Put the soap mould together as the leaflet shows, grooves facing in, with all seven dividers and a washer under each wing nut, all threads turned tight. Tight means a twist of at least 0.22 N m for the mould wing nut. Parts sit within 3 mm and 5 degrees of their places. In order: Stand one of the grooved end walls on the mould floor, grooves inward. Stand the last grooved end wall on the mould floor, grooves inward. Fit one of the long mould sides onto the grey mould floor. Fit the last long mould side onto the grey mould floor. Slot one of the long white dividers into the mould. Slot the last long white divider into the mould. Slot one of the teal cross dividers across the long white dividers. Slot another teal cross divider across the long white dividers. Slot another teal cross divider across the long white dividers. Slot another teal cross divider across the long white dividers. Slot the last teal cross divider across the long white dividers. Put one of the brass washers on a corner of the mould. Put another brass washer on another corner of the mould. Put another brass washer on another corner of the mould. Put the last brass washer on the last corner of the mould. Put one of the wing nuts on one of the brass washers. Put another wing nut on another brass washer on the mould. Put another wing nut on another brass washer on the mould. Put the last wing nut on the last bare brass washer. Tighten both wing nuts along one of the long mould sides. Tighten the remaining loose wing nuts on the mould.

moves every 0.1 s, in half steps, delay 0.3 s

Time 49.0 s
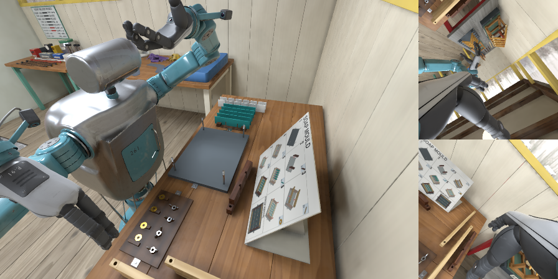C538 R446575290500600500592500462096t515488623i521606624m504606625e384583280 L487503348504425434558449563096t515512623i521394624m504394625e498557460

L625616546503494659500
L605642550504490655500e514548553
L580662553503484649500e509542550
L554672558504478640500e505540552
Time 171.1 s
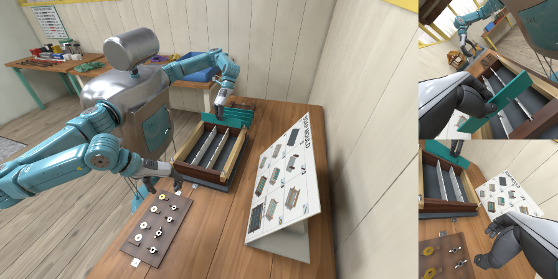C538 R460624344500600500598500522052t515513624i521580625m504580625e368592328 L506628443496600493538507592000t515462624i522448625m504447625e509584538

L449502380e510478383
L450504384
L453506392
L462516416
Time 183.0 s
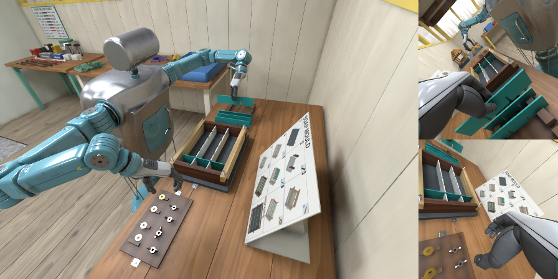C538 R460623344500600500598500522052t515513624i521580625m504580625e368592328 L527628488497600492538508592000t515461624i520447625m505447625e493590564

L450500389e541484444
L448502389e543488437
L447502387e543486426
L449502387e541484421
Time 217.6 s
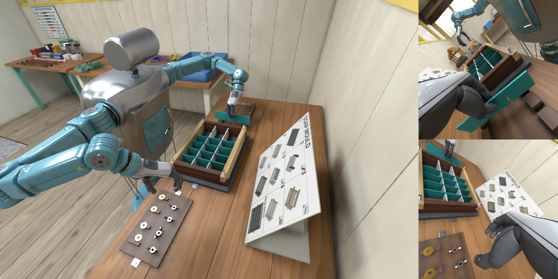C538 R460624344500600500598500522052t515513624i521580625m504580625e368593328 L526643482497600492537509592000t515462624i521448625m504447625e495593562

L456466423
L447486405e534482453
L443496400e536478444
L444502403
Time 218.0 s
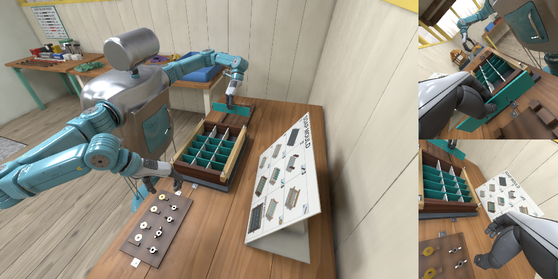C538 R460623344500600500598500522052t515513624i521580625m504580625e368593328 L521629474497600492537509592000t515462624i521449625m504447625e499589558

L450510412
L462518433
L478528464
L492526486
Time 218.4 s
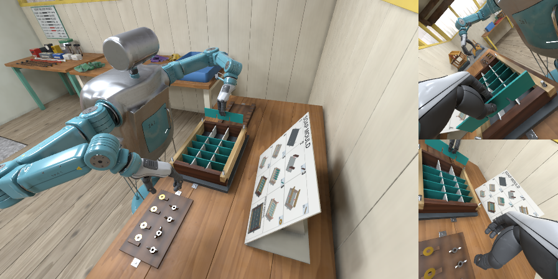C538 R460623344500600500598500522052t515513624i521580625m504580625e368592328 L510628454497600492538508592000t515462624i521449625m504447625e506586546

L499516496
hold
hold
hold
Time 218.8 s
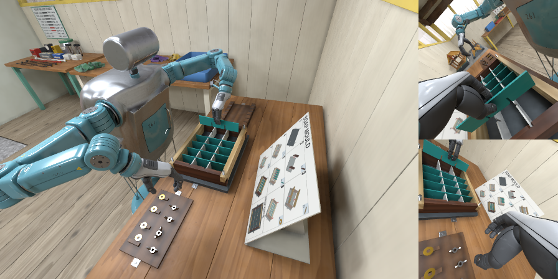C538 R460623344500600500598500522052t515513624i521580625m504580625e368592328 L506633447497600492538509592000t515462624i521449625m504447625e508587542

hold
L500504500501494504500
L499510498501490508500
L499516498501490508500
L502518499
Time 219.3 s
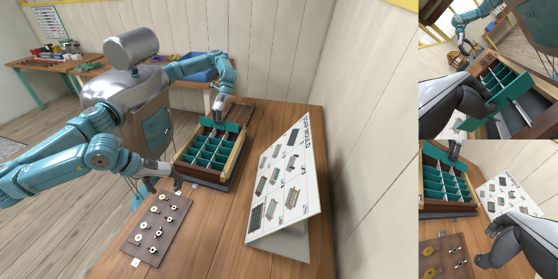C538 R460623344500600500598500522052t515513624i521580625m504580625e368592328 L506633447497600492537509592000t515462624i521449625m504447625e508587542

L504512499
L506506498
L504504499499500496500
L498506501498500494500t503487496i499509497
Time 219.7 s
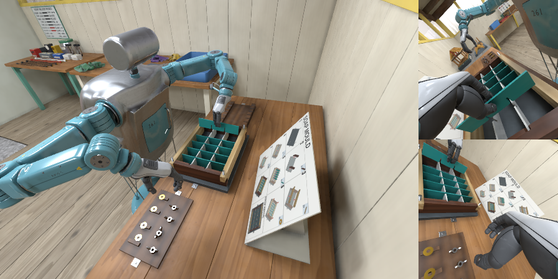C538 R460623344500600500598500522052t515513624i521580625m504580625e368592328 L506637446493599492532510594000t515462624i521449625m504447625e508589542

L496506501497500493500e496492508
L496506501
L498504501
hold
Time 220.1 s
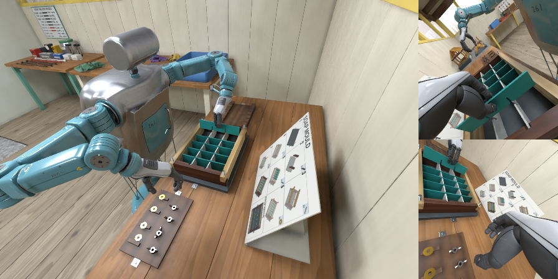C538 R460623344500600500598500522052t515513624i521580625m504580625e368592328 L506638446495599491532510594000t515462624i521448626m504447625e508589543

hold
hold
hold
L500504500499502503500
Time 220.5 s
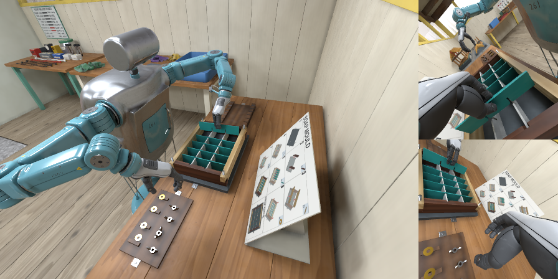C538 R460623344500600500598500522052t515513624i521580625m504580625e368592328 L506639446497599491532510594000t516462624i521448626m504447625e508588543

L500510500500504504500
L501520502500504504500
L501526502
L500532500
L500538500
L500538500
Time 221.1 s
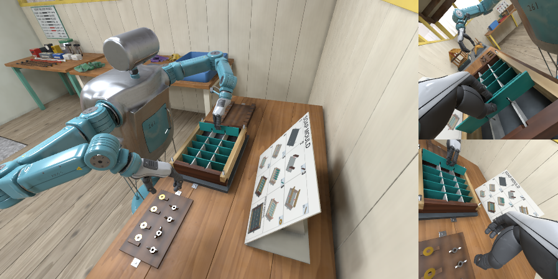C538 R460623344500600500598500522052t515513624i521580625m504580625e368592328 L506641447494599490534511593000t516462624i521448626m504447625e508591543

L500534500
L500526500
L500518500
L500510500
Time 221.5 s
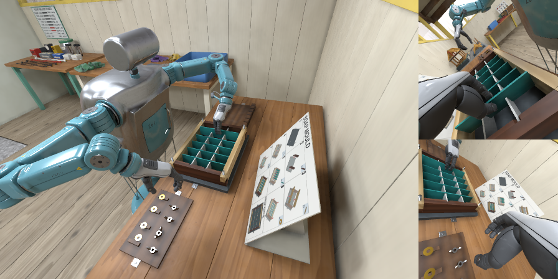C538 R460623344500600500598500522052t515513624i521580625m504580625e368592328 L506649447494599490534511593000t516462624i521448626m504447625e508595543

hold
hold
hold
hold
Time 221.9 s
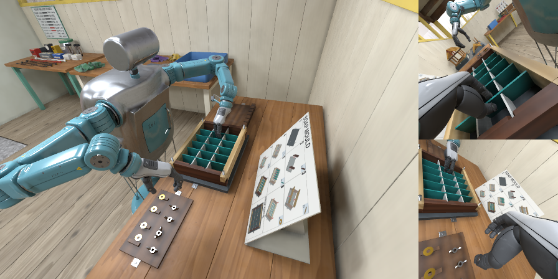C538 R460623344500600500598500522052t515513624i521580625m504580625e368592328 L506652446494599490534511593000t516462624i521448626m504447625e508596542

L500502500t501494498i500505498m500502499
L500500500t501500500i500501500m500501500
Lt500501500i500499500m500499500
Lt500501500i499498500m500498500
Lt500502500i500498500m500497500
Lt500502500i500493501m500496500
Lt500507500i500484500m500493500
Lt500508500i500482499m500494500
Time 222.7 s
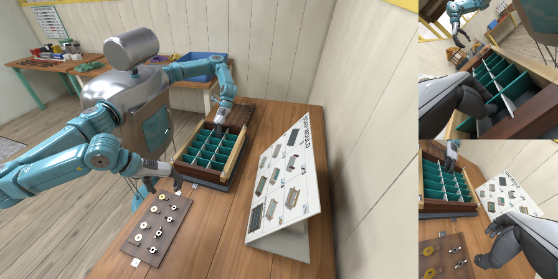C538 R460623344500600500598500522052t515513624i521580625m504580625e368592328 L506652446494599490534511593003t516465624i521448626m504445625e508596542

Lt500504500i500488499m500495500
Lt499500500i500499499
Rt501499501i500502501m500498499 Lt500498500
Rt500492501i498510501m500485493
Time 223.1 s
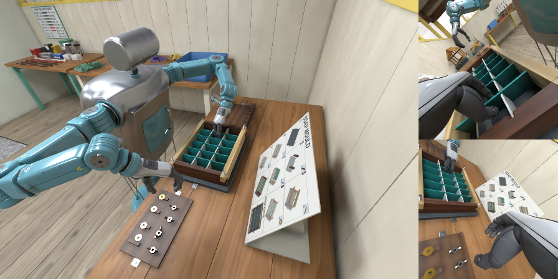C538 R460623344500600500598500522052t515513624i521580625m504580625e368592328 L506652446494599490534511593021t515472624i521433626m504438625e508596542

Rt500483501i496518500m501471477
Rt500478499i495519499m502468460 Li500501500
Rt501482498i496516498m502479459
Rm501491476
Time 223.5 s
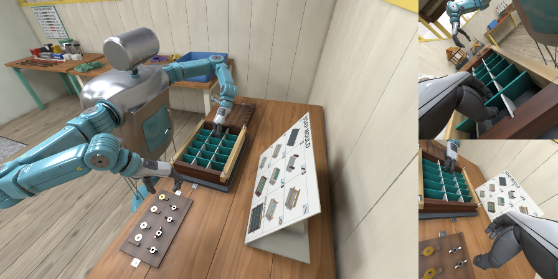C538 R460623344500600500598500522057t515506625i519590626m504565617e368592328 L506652446494599490534511593018t515470624i521436626m504437625e508596542

hold
Rm500500495
hold
hold
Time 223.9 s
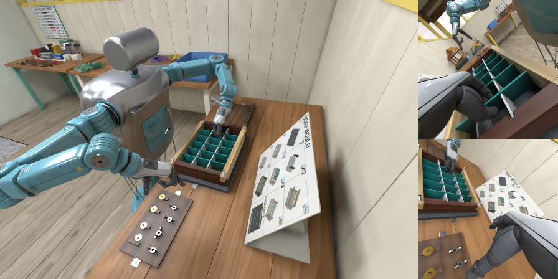C538 R460623344500600500598500522070t516488623i516604624m506543578e368592328 L506652446494599490534511593018t515470624i521437626m504437625e508596542

Rm500500499
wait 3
R487506494500490500500t499507501i499496501 L500484500
R469512486500478500500t499513501i499490501 L501464502e499478503
R444522476500464500500t500515500i500487501e458516518 L501440504500498500500e496468506
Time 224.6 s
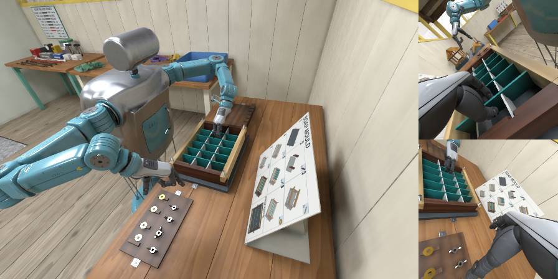C538 R460623344500600500598500522071t516488623i516604624m506544574e368592328 L506652446494599490534511593018t515470624i521437626m504437625e508596542

R425530471500450500500t500512495i500491499 L504426509500494500500e491464516
R413542467500442500500t500511489i500491491 L511424534503484501500
R413556467498442501500t500512484i500489484 L521432562504472500500
R434568473498456501500t501510487i501489484 L529452588506458500500
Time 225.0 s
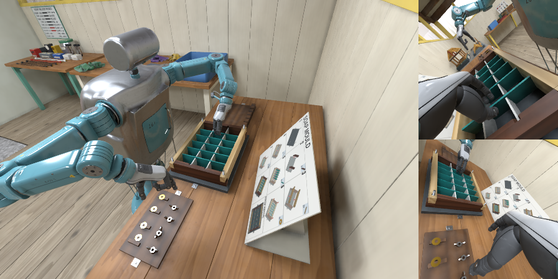C538 R452627341500600500592500540051t515502624i515592626m506544574e360595332 L506643447494599490533511594018t515470624i521437626m504437625e507590544

R460578485501472502500t501511492i501491490 L532470603506450500500
R483582494t500503497i501492496 L536480608506448500500
R495580498t500504499i500497499 L536482608508448499500
R499568498498500501500t500501499i500499499 L536482608509448501500
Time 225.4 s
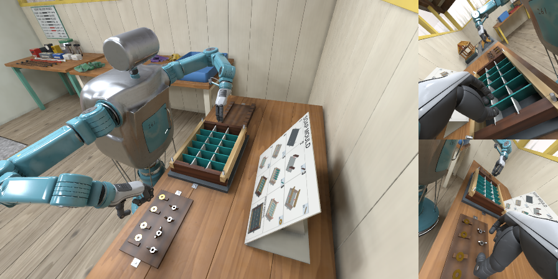C538 R437639335501600500572500569030t516516608i516578610m506544574e354597335 L511631461497600492510508599018t515470624i521437626m504437625e497587560

R500552500t501505498i501496498m500500499 L536482608508448499500
R500528500t501500500i500498500m500499500 L535484598508452499500
Rt500501500i500498500 L530484585506458500500
Rt500508499i501492498m500500498 L521488562504470500500
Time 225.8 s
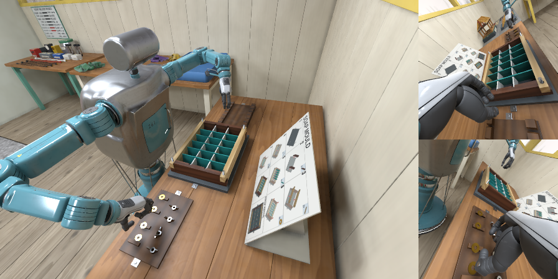C538 R436654334500600500570500572023t516521606i516573607m506544574e354597335 L518627484499600496473504596018t515470624i521437626m504437625e481590574

Rt500501500i500498500m500501500 L514492544504480500500
Ri500502501m500500501 L508496522
L505500507502496499500
hold
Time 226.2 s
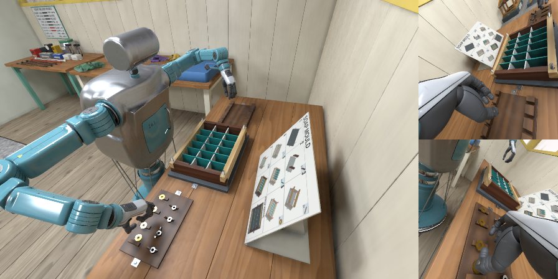C538 R435656334500600499570500571015t517525606i517567606m506543573e354597335 L524624500500600499449501586018t515470624i521437626m504437625e472592579

L499500498
hold
hold
hold
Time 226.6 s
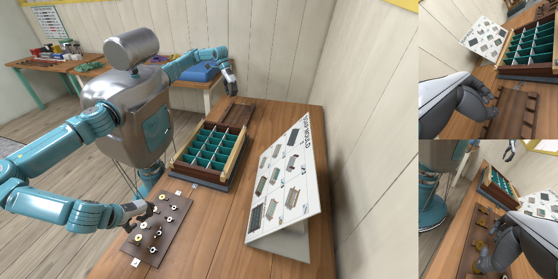C538 R435656334500600499570500571019t517523606i517571608m506543575e354597335 L524624502500600500446500584018t515470624i521437626m504437625e472592579

R502516499
R502530499
R502536499
R500532500
R500520500
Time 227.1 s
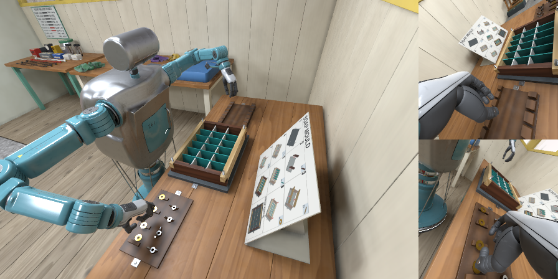C538 R436658334500600499570500571019t517523606i517571608m506543575e355597335 L524624502500600500446500584018t515470624i521437626m504437625e472592579

hold
hold
hold
Rt500505500i500495500
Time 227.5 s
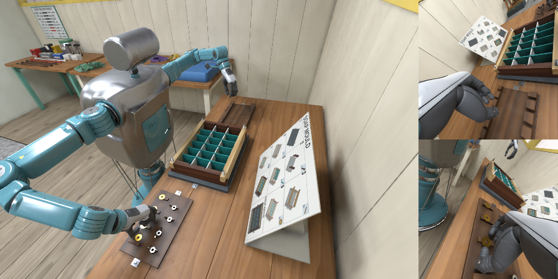C538 R436664334500600500570500571019t517523606i517571608m506543575e356596334 L524624502500600500446500584018t515470624i521437626m504437625e472592579

hold
Ri500495500
Ri501495500
Ri501495500
Rt501501500i501495500
